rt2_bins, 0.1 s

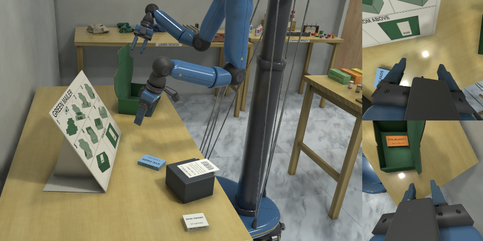R 542 -239 230, 24 47 -85, 96 0 28, 40. L 380 351 110, 31 -7 -95, -22 -98 1, 84. Base. Camera 128 1591 671, 8 -91 -41, -99 -11 6

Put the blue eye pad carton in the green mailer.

0 128 128 128 128 128 128 146 118 148 124 128 129 124 28 128 128 128
